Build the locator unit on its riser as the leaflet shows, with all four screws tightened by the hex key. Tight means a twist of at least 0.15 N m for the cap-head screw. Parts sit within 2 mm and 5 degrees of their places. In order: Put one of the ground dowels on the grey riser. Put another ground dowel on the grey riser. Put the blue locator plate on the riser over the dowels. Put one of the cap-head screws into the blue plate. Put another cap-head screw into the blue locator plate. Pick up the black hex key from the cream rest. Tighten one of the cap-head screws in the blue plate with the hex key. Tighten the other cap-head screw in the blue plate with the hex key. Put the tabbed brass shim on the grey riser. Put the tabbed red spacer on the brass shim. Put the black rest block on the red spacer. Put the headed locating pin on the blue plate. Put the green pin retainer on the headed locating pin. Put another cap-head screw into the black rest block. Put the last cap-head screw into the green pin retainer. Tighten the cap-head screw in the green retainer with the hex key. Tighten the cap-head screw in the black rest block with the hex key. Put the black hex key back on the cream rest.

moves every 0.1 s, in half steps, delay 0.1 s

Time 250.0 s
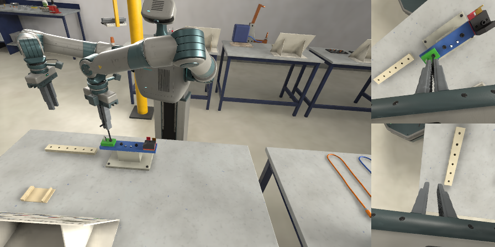C537 R356633446500600500496500400021e312579518 L427636416501600500592500461005e507543401

L504498500498364501500
L504498500498388501500e488458533
L504498500498418501500
L503500501501452502500
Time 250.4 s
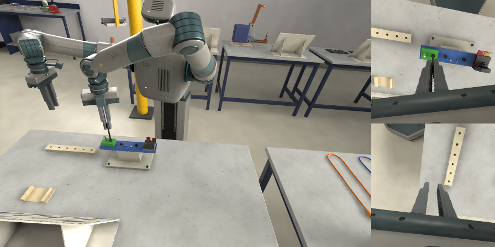C537 R356633446500600500496500400021e312579518 L427636415500600500595500533005e505535406

L503502501
hold
hold
hold
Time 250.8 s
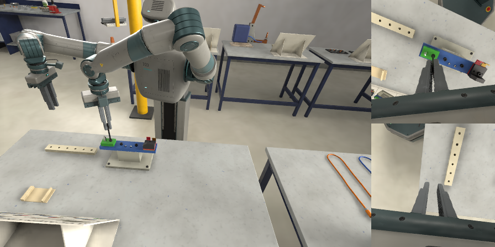C537 R356633446500600500496500400021e312579518 L427636415500600501589500546005e504533408

L503498503
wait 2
L503500501
L503504501
L503508501
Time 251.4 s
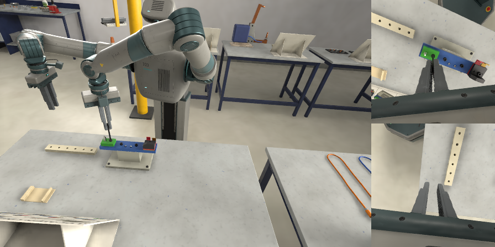C537 R356633446500600500496500400021e312579518 L427636415500600500589500546005e505533408

L503510501
hold
hold
hold
